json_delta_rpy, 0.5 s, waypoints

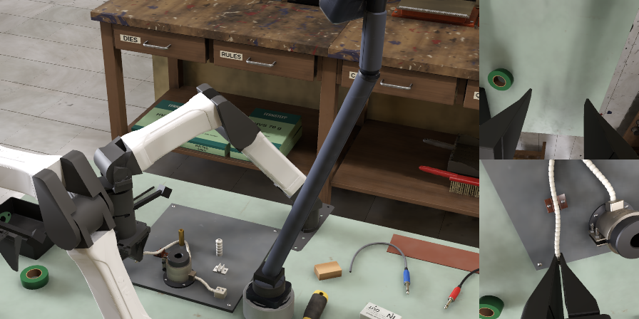R 287 29 849, -3 1 -100, -100 -3 3, 4. L 399 292 937, 5 0 -100, -1 100 -1, 75. Camera -495 1006 1822, 42 -75 -51, -87 -49 0

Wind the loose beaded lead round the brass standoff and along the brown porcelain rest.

{"right": {"position": {"x": -17.1, "y": 4.8, "z": -27.3}, "rotation": {"roll": -0.6, "pitch": 0.4, "yaw": 5.1}, "grip": 0.00}, "left": {"position": {"x": 0.0, "y": -0.1, "z": 0.0}}}
